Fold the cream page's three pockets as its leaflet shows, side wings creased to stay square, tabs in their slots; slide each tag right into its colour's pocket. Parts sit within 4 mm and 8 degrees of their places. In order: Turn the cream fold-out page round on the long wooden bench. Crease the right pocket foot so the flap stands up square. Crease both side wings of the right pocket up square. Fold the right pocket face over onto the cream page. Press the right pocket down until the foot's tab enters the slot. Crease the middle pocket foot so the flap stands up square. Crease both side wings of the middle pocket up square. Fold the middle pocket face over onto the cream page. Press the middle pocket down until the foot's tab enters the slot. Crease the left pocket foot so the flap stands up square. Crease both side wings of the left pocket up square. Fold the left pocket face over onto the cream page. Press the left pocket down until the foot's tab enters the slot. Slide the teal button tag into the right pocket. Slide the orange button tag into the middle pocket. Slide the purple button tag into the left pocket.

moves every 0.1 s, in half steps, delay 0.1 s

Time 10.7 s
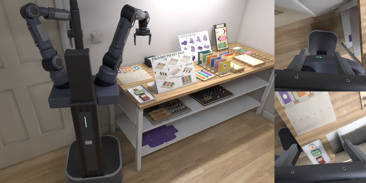C532 R516651680500600500599500514110e491573608 L387649655500600500599500515065e339571597

E427542
E395560
E375572
E369575
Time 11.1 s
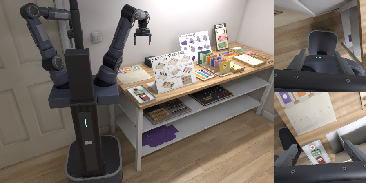C532 R516651680500600500599500514110e491573608 L387649655500600500599500515065e339571597

E380569
E404555
E440535
hold
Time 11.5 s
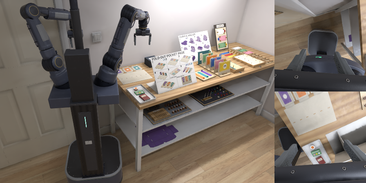C532 R516651680500600500599500514110e491573608 L387649655500600500599500515065e339571597

hold
hold
hold
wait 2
R491518508500500500470
